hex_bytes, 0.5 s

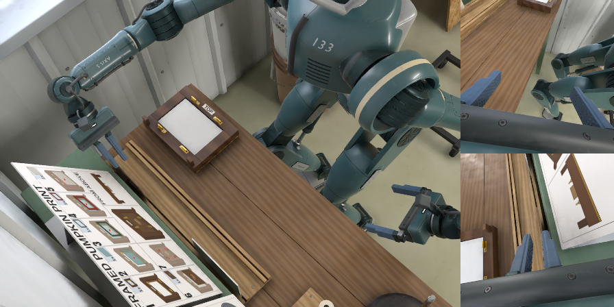R -379 1167 624, 46 73 -50, -73 0 -68, 16. L 243 1202 487, -69 56 46, 59 7 80, 110. Base. Camera 1307, -8 88 47, 100 9 0

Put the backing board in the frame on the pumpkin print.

7157FC8FC8148037FCDAB800800800800800800000800800800
